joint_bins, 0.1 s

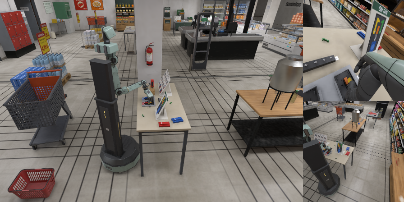R joints 39 -1 105 -26 -91 79, 368 -334 933, 20 7 -98, -48 -87 -16, 18, tips 22 30 128, 23 82 130, 8 53 90, -13 48 80. Torso joints 823. Base. Camera -1421 -1208 2133, 77 37 -52, 43 -90 0

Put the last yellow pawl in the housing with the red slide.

128 128 127 128 129 129 40 128 128 128 128 128 128 128 128 128 128 128 128 128 128 128 128
